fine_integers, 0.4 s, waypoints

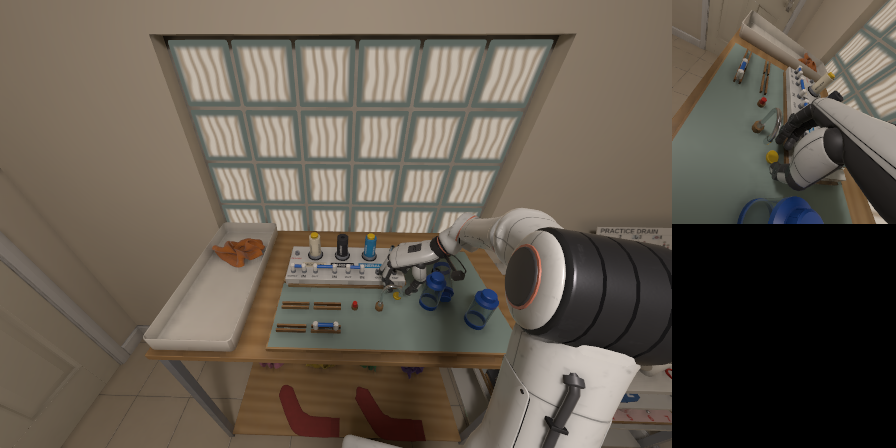R 571 65 70, 1 1 -100, 18 98 1, 36, tips 22 38 177, 34 95 178, 9 95 178, -14 57 94, -30 56 85. Base. Camera 28 173 697, 80 16 -58, 19 -98 0
57094,6450,7045,2852,31233,122,3586,2157,3796,17651,3398,9503,17787,939,9522,17801,-1373,5679,9357,-3011,5554,8453,0,0,0

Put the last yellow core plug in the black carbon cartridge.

56843,6429,4348,2850,31220,-20,3071,2157,4096,17651,3397,9278,17787,888,9192,17750,-1379,5669,9351,-3050,5566,8421,-1,-12,-1
